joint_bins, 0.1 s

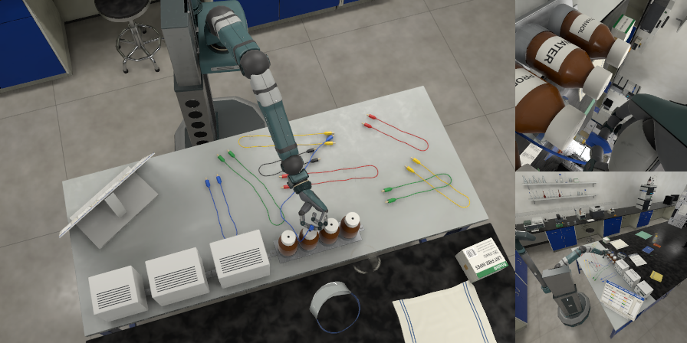R joints 70 62 68 -25 -81, 311 -794 191, -31 -90 -30, 95 -31 -4, 2, tips 20 34 106, 20 57 108, 7 46 63. Torso joints 661. Base. Camera 134 -1345 1943, 1 41 -91, 100 -8 -3

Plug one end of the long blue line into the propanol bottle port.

128 129 128 128 128 1 128 128 128 128 128 128 128 128 128 128 128 128 128
